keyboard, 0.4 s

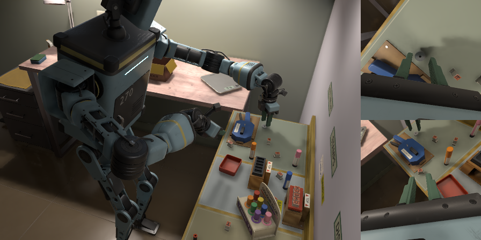R 161 766 965, 60 64 48, 62 1 -79, 23. L 411 867 1166, 5 100 0, 24 -1 -97, 36. Base. Camera 1770, 0 59 80, 100 0 0

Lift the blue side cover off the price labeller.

L> a16 r40 s10 k1 e9 l11 z24
